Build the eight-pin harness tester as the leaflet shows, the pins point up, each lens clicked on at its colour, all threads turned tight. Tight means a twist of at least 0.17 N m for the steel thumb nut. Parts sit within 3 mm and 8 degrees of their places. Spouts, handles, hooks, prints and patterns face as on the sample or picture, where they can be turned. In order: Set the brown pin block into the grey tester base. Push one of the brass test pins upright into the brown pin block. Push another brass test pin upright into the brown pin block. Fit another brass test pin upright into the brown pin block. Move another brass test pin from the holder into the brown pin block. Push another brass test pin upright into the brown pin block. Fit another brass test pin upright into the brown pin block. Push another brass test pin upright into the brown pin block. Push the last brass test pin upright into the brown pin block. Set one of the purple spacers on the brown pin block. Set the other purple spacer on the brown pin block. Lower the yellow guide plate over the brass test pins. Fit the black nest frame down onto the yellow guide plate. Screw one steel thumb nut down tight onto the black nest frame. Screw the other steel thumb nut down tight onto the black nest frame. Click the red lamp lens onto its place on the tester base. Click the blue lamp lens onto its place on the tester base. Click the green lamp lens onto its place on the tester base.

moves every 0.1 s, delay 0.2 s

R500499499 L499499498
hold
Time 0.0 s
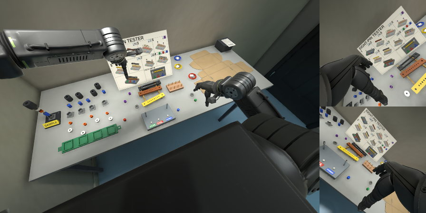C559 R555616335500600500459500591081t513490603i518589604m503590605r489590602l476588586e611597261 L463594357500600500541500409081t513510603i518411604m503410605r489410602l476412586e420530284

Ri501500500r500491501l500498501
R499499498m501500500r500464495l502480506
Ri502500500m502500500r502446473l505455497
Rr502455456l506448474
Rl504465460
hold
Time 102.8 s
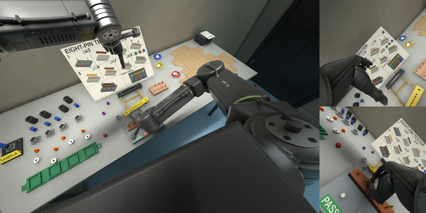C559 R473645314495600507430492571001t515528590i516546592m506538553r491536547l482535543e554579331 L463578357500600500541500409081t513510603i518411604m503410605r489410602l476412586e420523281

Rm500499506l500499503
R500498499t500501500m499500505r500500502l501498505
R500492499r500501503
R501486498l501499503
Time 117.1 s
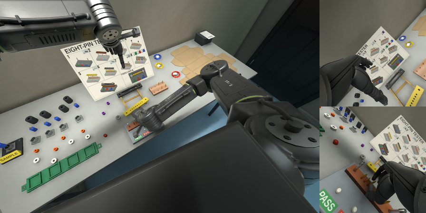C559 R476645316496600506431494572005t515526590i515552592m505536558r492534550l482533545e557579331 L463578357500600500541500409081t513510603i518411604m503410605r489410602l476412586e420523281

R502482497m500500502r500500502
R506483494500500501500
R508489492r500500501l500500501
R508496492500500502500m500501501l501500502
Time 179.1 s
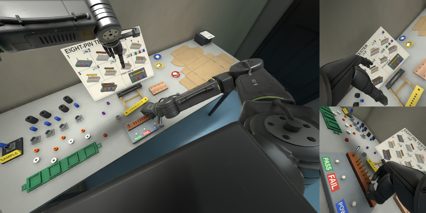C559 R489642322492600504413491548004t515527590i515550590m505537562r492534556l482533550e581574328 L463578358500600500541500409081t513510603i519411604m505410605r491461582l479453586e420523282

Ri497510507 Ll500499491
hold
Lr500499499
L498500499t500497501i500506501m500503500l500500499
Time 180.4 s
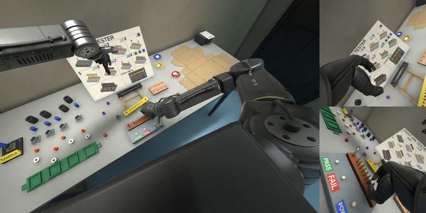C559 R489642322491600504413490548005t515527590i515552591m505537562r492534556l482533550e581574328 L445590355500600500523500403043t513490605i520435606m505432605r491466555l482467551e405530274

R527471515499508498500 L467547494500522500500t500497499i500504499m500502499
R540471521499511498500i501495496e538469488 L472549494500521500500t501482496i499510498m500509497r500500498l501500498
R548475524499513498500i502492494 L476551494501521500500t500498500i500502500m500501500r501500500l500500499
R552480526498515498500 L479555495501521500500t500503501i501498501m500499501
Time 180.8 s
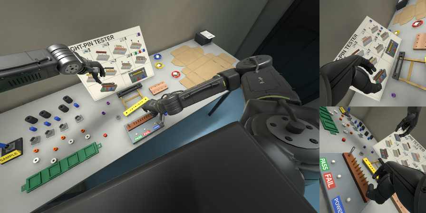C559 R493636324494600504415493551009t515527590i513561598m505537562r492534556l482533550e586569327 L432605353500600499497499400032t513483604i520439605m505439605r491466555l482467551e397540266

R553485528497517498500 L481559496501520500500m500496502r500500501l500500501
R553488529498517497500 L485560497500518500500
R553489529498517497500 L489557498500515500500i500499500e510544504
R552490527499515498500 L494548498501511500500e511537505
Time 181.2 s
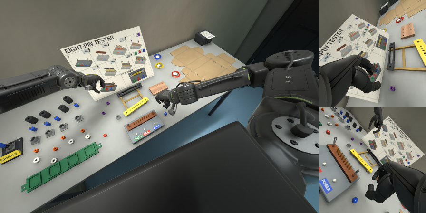C559 R510629333496600503424495565006t515527590i515553592m505537562r492534556l482533550e601560319 L424624352500600500472500404028t513481604i520441606m505440605r492466555l482467550e394552264

R549492525499513498500 L497536498501507500500
R540494521499509498500 L499521498
R530496516499506499500
R517497509
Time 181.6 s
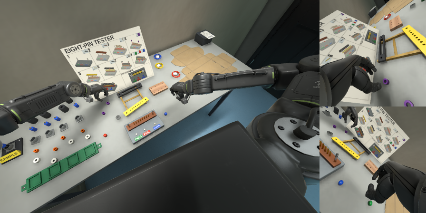C559 R528625343499600501437498578005t515527590i515553592m505537562r492534556l482533550e612555308 L421642351500600500458500409030t513482605i520440606m505440605r492466555l482467550e397565265

R508499504
R502499500500501499500
hold
hold
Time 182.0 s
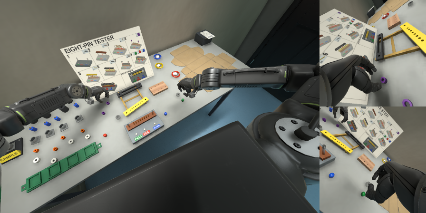C559 R536624348499600500442500581005t515527590i515553592m505537562r492534556l482533550e616553303 L421644351500600500458500409030t513482605i520440606m505440605r492466555l482467550e398567266

hold
hold
hold
hold
L500499498
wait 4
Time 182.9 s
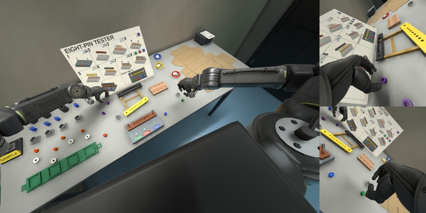C559 R536624348500600500442500582005t515527590i515553592m505537562r492534556l482533550e616553303 L421644351500600500458500409030t513482605i520440606m505440605r492466555l482467550e398567265

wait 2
L500506499
L501513499
L501520499
L501524499
L500522499
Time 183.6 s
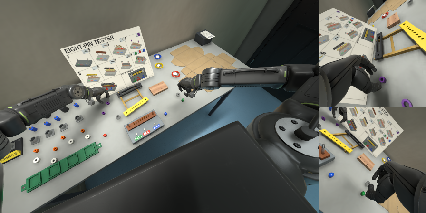C559 R536624348500600500442500582005t515527590i515553592m505537562r492534556l482533550e616553303 L421647351500600500457500409030t513482605i520440606m505440605r492466555l482467550e398568266

L501518499
L500511499
hold
L500502499
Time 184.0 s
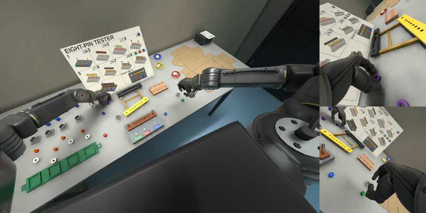C559 R536624348500600500442500582005t515527590i515553592m505537562r492534556l482533550e616553303 L422654351500600500458500409030t513482605i520440606m505440605r492466555l482467550e401574266

hold
hold
hold
Lt500496500i500504500m500503500
Lt500494500i500506500m500505500
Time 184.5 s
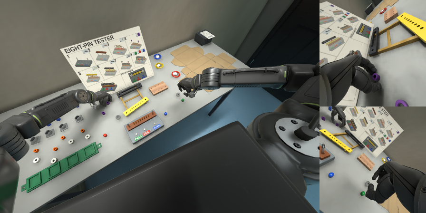C559 R536624348500600500442500582005t515527590i515553592m505537562r492534556l482533550e615553303 L421655351500600500458500409030t513482605i520440606m505440605r492466555l482467550e402575267

Lt500494500i500506500m500506500
Lt500495500i500506500m500506500
Lt500495500i500506500m500506500
Lt500495500i500506500m500506500
Lt500495500i500506500m500506500
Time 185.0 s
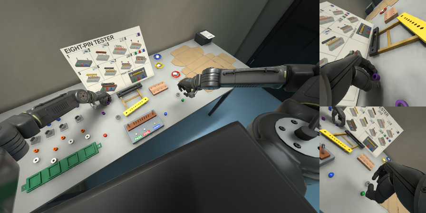C559 R536624348500600500442500582005t515527590i515553592m505537562r492534556l482533550e615553303 L421655351500600500458500409018t513476605i520446606m505446606r492466555l482467550e402575267

Lt500500499i500501499m500506499
Lt500500499m500506499
Lt501493498i499505498m500502499
Lt501486497i499507499m500502499r500500498l500500498
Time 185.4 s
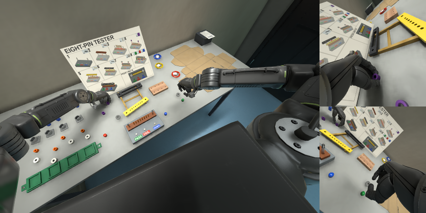C559 R536624348500600500442500582005t515527590i515553592m505537562r492534556l482533550e615553303 L421655352500600500458500409011t512475605i521450606m505452606r492466555l482467550e402575267

Lt501485496i499508498m500502498l501500498
L500497498t501487497m499504498r500500497
L500488498i498508497l501499498
L501475498r500500498l501500498
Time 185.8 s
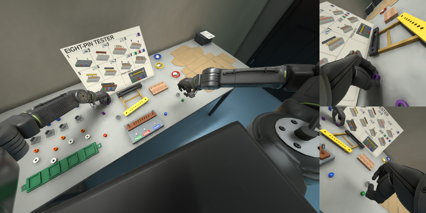C559 R536624348500600500442500582005t515527590i515553592m505537562r492534556l482533550e615553303 L421655352500600500458500409009t512473605i521450606m506452606r492466554l482467549e402575267

L506461493500499500500t503487496r500500498e484465497
L513453485500497501500i498508497r500500498l500500498e480454494
L525455472500494500500t503486495i498509497m500505497r500500498l500500498e480449492
L534463462500491500500t504485495i497510497m500506497r500500498e481458485
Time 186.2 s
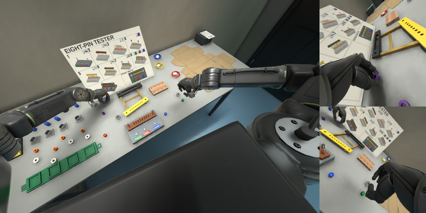C559 R536624348500600500442500582005t515527590i515553592m505537562r492534556l482533550e616553303 L422648351500600500458500409009t511473605i521451606m505452605r492466552l483467547e399570266

L541471454499489499500r500500498l500500498
L544476452499487499500i497511496r500499498
L546480451500486499500l500499499
L546482452500486500500
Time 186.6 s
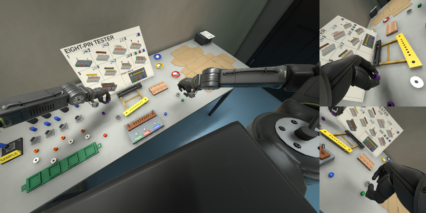C559 R536624348500600500442500582005t515527590i515553592m505537562r492534556l482533550e615553303 L432635341499600500466500406009t512473605i520450606m505453605r492466549l482467545e392555261

L546484452501486500500e498513494
L546487452500486500500t502485495m500505498r500499499l500499499e503514502
L545492452500488499500e508516508
L543497454500490499500e512520512
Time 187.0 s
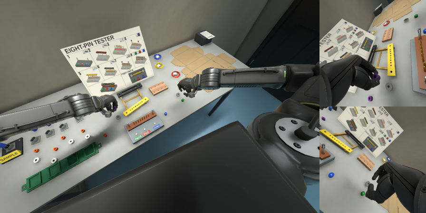C559 R536624348500600500442500582005t515527590i515553592m505537562r492534556l482533550e615553304 L448629325499600500482500402009t513473605i520450606m505453605r492465548l482466544e389559256

L534505463500493499500e512521511
L523511474500495500500e512519510
L512511486
hold
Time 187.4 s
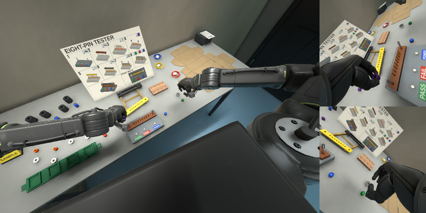C559 R536624348500600500442500582005t515527590i515553592m505537562r492534556l482533550e615553304 L462627310500600500495500400009t512473605i520450606m505453605r492465547l482465543e392565259

hold
hold
hold
hold
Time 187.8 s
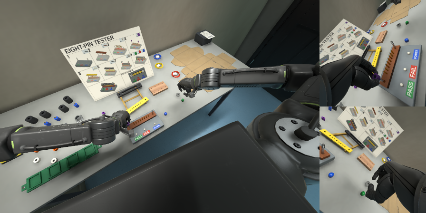C559 R536624348500600500442500582005t515527590i515553592m505537562r492534556l482533550e615553304 L465630306500600500497500400009t512473605i520450606m505453605r492465547l482465543e394568260

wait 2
L497502501499500497500
L495504504499500495500
L494505505
L496505504
L497505502
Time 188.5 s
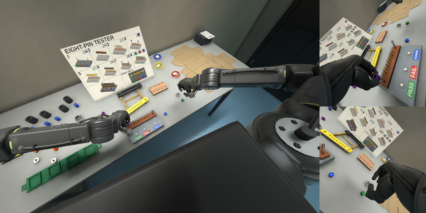C559 R536624348500600500442500582005t515527590i515553592m505537562r492534556l482533550e615553304 L465631307503600499497499400009t512473605i520450606m505453605r492465547l482465543e393568259

L499504500
L499504500t503486496i498512495m500504498r499499499
L500504499
hold
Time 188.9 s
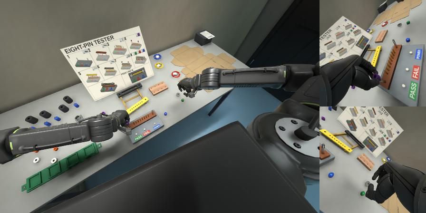C559 R536624348500600500442500582005t515527590i515553592m505537562r492534556l482533550e615553304 L464633308504600499497499400009t512473605i520450606m505453605r492465547l482465543e393569258

hold
hold
hold
L499504498
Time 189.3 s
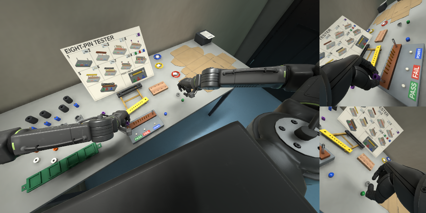C559 R536624348500600500442500582005t515527590i515553592m505537562r492534556l482533550e615553304 L464634308504600499497499400009t512474605i521452606m505453605r491464547l482465543e393569258

L499510498t504485495
L499517498
L500520499
L500520499
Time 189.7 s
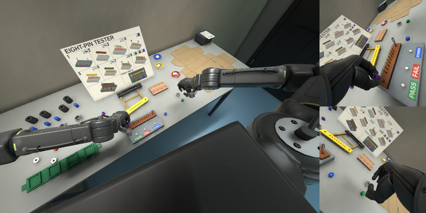C559 R536624348500600500442500582005t515527590i515553592m505537562r492534556l482533550e615553304 L464636308504600499497499400009t512473605i521451606m505453605r491464547l482465543e393570258

L500518499
L500514498e503506501
L500510498
hold
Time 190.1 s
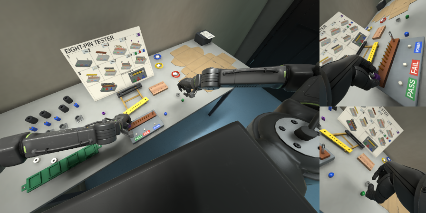C559 R536624348500600500442500582005t515527590i515553592m505537562r492534556l482533550e615553304 L464643308504600499497499400009t512473605i521451606m505453605r491464547l482465543e394574257

hold
Lt505485496
hold
hold
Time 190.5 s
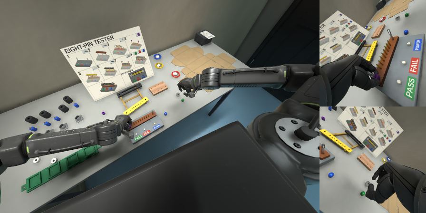C559 R536624348500600500442500582005t515527590i515553592m505537562r492534556l482533550e615553304 L464644308504600499497499400009t512473605i521451606m505453605r491464547l482465543e395575257

Lt502492498i498506498m500502499
Lt499500500i500501500m500501500
Lt499501500i500499500m500499500
Lt500502500i500499500m500498500
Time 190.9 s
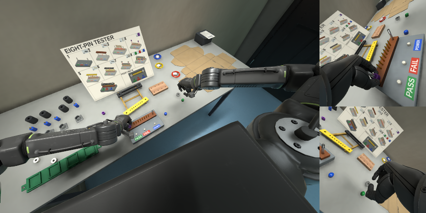C559 R536624348500600500442500582005t515527590i515553592m505537562r492534556l482533550e615553303 L464644308504600499497499400009t513473605i521450606m506452605r491464547l482465543e395575257

Lt500502499i500498499m500498499
Lt500503499i500498499m500497499
Lt501507499i499491499m500490499r500501503l500500502
Lt501507500i499491500m500489500l500501502
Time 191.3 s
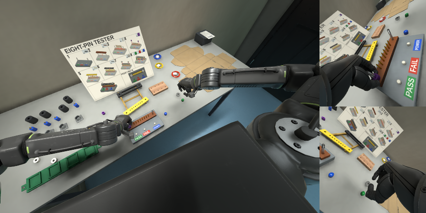C559 R536624348500600500442500582005t515527590i515553592m505537562r492534556l482533550e615553304 L464644308504600499497499400014t512475605i521448606m506450605r491464547l482465543e395575257

Lt501505500r500502506l501502505
Lr500501503l500501503
hold
Lr500500502l500500501
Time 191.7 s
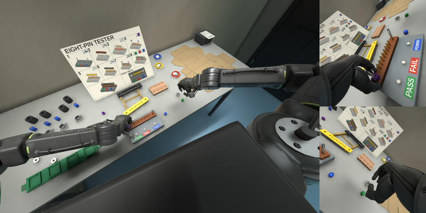C559 R536624348500600500442500582005t515527590i515553592m505537562r492534556l482533550e615553304 L464644308504600499497499400030t513482604i520440605m506439605r491466551l482467546e395575257

L499493499l501500501
L499482499m500501500
L495469502500499500500r500500502l500500501
L487460506500497500500l500500501
L474464514500492500500l500500501e488472495
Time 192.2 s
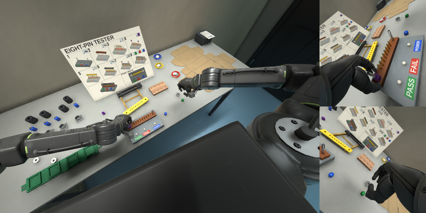C559 R536624348500600500442500582005t515527590i515553592m505537562r492534556l482533550e615553304 L464642308504600499497499400031t513483604i520439605m506439605r491466553l482467548e394574257

L459478522500487501500r500500501l500500501
L448493528500482501500
L443503531500479502500
L442509531500478502500l501500501e497498495
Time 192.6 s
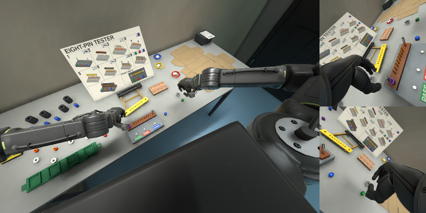C559 R536624348500600500442500582005t515527590i515553592m505537562r492534556l482533550e615553304 L456631313504600500505499400031t513483604i520439605m506440605r491466555l482467549e390566256

L443513531500477502500
L444517530500478502500
L446520529500480502500
L454523524500485502500
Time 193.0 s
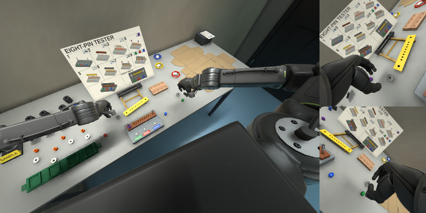C559 R536624348500600500442500582005t515527590i515553592m505537562r492534556l482533550e615553304 L437633323503600499529499404031t513483604i520439605m506440605r491466555l482467550e389565253

L468525516500490502500e508510509
L482521508501494502500
L493513503
hold
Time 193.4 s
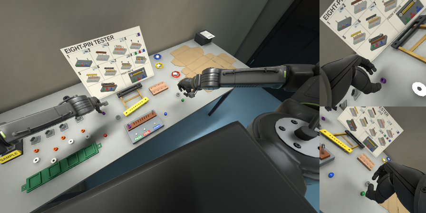C559 R536624348500600500442500582005t515527590i515553592m505537562r492534556l482533550e616553303 L421641332501600499548499412031t513483604i520439605m506440605r491466556l482467550e390568254

hold
hold
hold
hold
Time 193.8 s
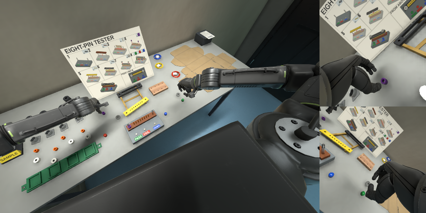C559 R536624348500600500442500582005t515527590i515553592m505537562r492534556l482533550e615553304 L419644333500600500550500413031t513483604i520439605m506440605r491466556l482467550e391569255

hold
L500506498
L500513498
L500521498
L500524499
L500522499
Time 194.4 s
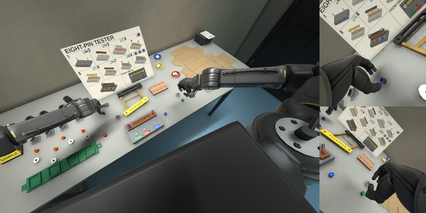C559 R536624348500600500442500582005t515527590i515553592m505537562r492534556l482533550e615553304 L419647333500600500550500413031t513483604i520439605m506440605r491466556l482467550e392570255

L501518499
L500511499
hold
hold
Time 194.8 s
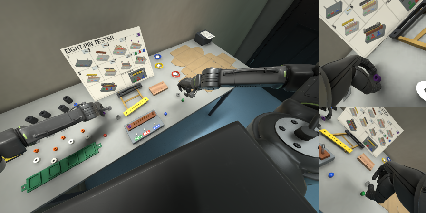C559 R536624348500600500442500582005t515527590i515553592m505537562r492534556l482533550e615553304 L419654333500600500550500413031t513483604i520439605m506440605r491466556l482467550e394575256

hold
Lt500498500i500503500m500502500
Lt500495500i500505500m500504500
Li500505500
Lt500496500i500505500m500504500
Lt500496500i500505500m500504500
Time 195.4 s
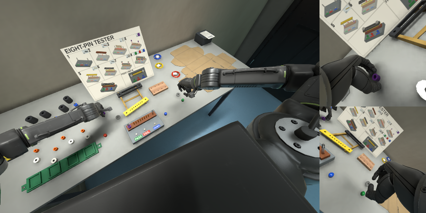C559 R536624348500600500442500582005t515527590i515553592m505537562r492534556l482533550e615553304 L419655333500600500550500413027t513481604i520441605m506441605r491466556l482467550e394576256

Li500505500m500504500
Lt500497500i500505500m500504500
Lt500496500i500505500m500504500
Lt500496500i500506500m500504500
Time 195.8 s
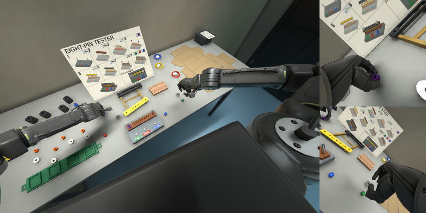C559 R536624348500600500442500582005t515527590i515553592m505537562r492534556l482533550e615553304 L419655333500600500550500413017t513476604i520448605m506446605r491466556l482467550e394576256

Lt500501500i499501499m500504500
Li499500499m500505500
Lm500505500
Lt501493499i500504500m500500499
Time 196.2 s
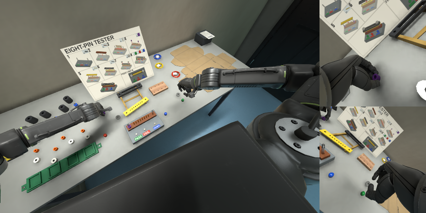C559 R536624348500600500442500582005t515527590i515553592m505537562r492534556l482533550e615553304 L419655333500600500550500413012t512475605i521451606m506450605r491466556l482467550e394575256

Lt501487497i499507499m499501499r500500498l500500498
L500498499
L500488499m500503499r500500497
L502476498i499508497m500504498l501500498e494485500
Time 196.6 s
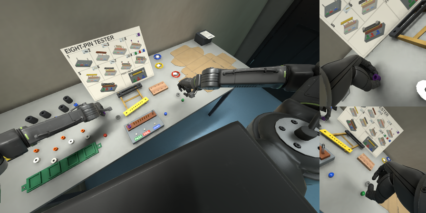C559 R536624348500600500442500582005t515527590i515553592m505537562r492534556l482533550e615553304 L419655333500600500550500413011t513475605i520451606m505452605r491466555l482467550e394575256

L510462498500503500500r500500498
L522455496500506500500t501490497r500500498l501500498
L538457495500510500500t502488496i498508497r500500498l500500498
L551465494500514499500t502487496i497509497m500504498r500500498e503486512
